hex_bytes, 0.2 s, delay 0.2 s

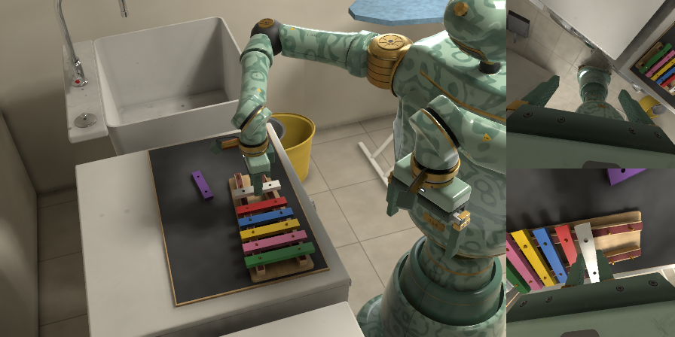R -47 980 1016, 0 100 0, -25 0 97, 22. L 234 728 641, 0 100 0, -62 0 79, 110. Base. Camera 1056, -4 67 74, 100 6 0

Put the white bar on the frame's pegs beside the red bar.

8097FA841800800800FFF800800800800800800000800800800
